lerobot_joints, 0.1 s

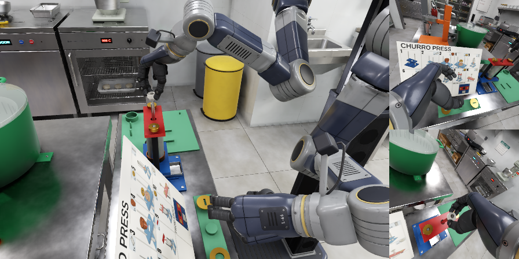R joints -68 59 53 86 -77 -89 49, 524 -35 322, 10 6 -99, 64 -77 2, 17, tips 15 31 124, 24 63 125, 6 63 125, -10 43 56, -22 42 50. L joints -1 15 61 106 49 -114 -15, 387 287 251, 7 -74 -67, -100 -9 0, 59, tips 15 -9 124, 23 -84 125, 6 -84 125, -10 -41 66, -21 -39 60. Torso joints 676. Base. Camera 532 580 643, -17 -79 -59, -98 18 4
{"right_j1.pos": -68.2, "right_j2.pos": 58.8, "right_j3.pos": 52.8, "right_j4.pos": 85.8, "right_j5.pos": -77.0, "right_j6.pos": -89.2, "right_j7.pos": 49.3, "right_grip.pos": 18, "right_thumb_x.pos": 15.4, "right_thumb_y.pos": 30.8, "right_thumb_z.pos": 124.5, "right_index_x.pos": 24.0, "right_index_y.pos": 63.0, "right_index_z.pos": 125.2, "right_middle_x.pos": 6.3, "right_middle_y.pos": 62.7, "right_middle_z.pos": 125.3, "right_ring_x.pos": -10.1, "right_ring_y.pos": 42.7, "right_ring_z.pos": 55.6, "right_little_x.pos": -21.9, "right_little_y.pos": 41.8, "right_little_z.pos": 50.5, "left_j1.pos": -0.6, "left_j2.pos": 15.2, "left_j3.pos": 61.1, "left_j4.pos": 106.3, "left_j5.pos": 49.2, "left_j6.pos": -114.0, "left_j7.pos": -15.3, "left_grip.pos": 62, "left_thumb_x.pos": 14.6, "left_thumb_y.pos": -9.3, "left_thumb_z.pos": 124.3, "left_index_x.pos": 23.3, "left_index_y.pos": -83.8, "left_index_z.pos": 125.1, "left_middle_x.pos": 6.2, "left_middle_y.pos": -83.7, "left_middle_z.pos": 125.3, "left_ring_x.pos": -9.9, "left_ring_y.pos": -40.6, "left_ring_z.pos": 65.6, "left_little_x.pos": -21.5, "left_little_y.pos": -38.6, "left_little_z.pos": 59.5, "t1.pos": 675.5, "forward.pos": 0.0, "left.pos": 0.0, "turn_left.pos": 0.0}

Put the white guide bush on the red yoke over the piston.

{"right_j1.pos": -68.2, "right_j2.pos": 58.4, "right_j3.pos": 53.0, "right_j4.pos": 85.7, "right_j5.pos": -76.7, "right_j6.pos": -88.9, "right_j7.pos": 49.7, "right_grip.pos": 2, "right_thumb_x.pos": 17.3, "right_thumb_y.pos": 47.5, "right_thumb_z.pos": 119.5, "right_index_x.pos": 22.3, "right_index_y.pos": 54.2, "right_index_z.pos": 122.4, "right_middle_x.pos": 6.1, "right_middle_y.pos": 54.7, "right_middle_z.pos": 122.2, "right_ring_x.pos": -10.7, "right_ring_y.pos": 42.2, "right_ring_z.pos": 56.0, "right_little_x.pos": -21.5, "right_little_y.pos": 41.8, "right_little_z.pos": 50.5, "left_j1.pos": -0.6, "left_j2.pos": 15.2, "left_j3.pos": 61.1, "left_j4.pos": 106.3, "left_j5.pos": 49.2, "left_j6.pos": -114.0, "left_j7.pos": -15.3, "left_grip.pos": 62, "left_thumb_x.pos": 14.7, "left_thumb_y.pos": -8.5, "left_thumb_z.pos": 124.3, "left_index_x.pos": 23.3, "left_index_y.pos": -83.9, "left_index_z.pos": 125.1, "left_middle_x.pos": 6.2, "left_middle_y.pos": -84.5, "left_middle_z.pos": 125.1, "left_ring_x.pos": -9.9, "left_ring_y.pos": -40.7, "left_ring_z.pos": 65.1, "left_little_x.pos": -21.3, "left_little_y.pos": -38.6, "left_little_z.pos": 59.6, "t1.pos": 675.5, "forward.pos": 0.1, "left.pos": 0.0, "turn_left.pos": 0.0}
